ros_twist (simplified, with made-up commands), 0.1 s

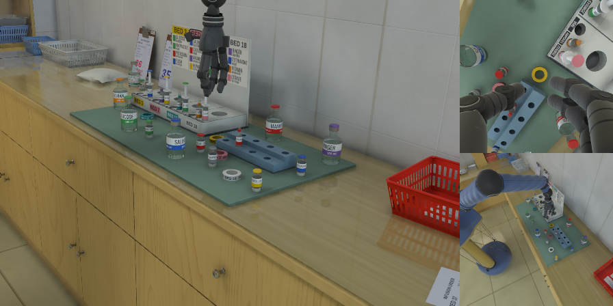R 367 -860 181, 1 0 -100, 98 -22 1, 36, tips 0 -29 176, 15 28 178, -15 29 178. Base. Camera -1157 -1157 544, 93 14 -34, 17 -99 4

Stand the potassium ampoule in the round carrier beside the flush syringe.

twist: {linear: {x: -0.152, y: -0.168, z: -0.080}, angular: {x: -0.01, y: -0.02, z: 0.04}}
gripper: {position: 0.036}
thumb: {thumb_x: 0.000, thumb_y: 0.000, thumb_z: 0.000}
index: {index_x: 0.000, index_y: 0.000, index_z: 0.000}
middle: {middle_x: 0.000, middle_y: 0.000, middle_z: 0.000}
cmd_vel: {linear: {x: 0.000, y: 0.000}, angular: {z: 0.00}}
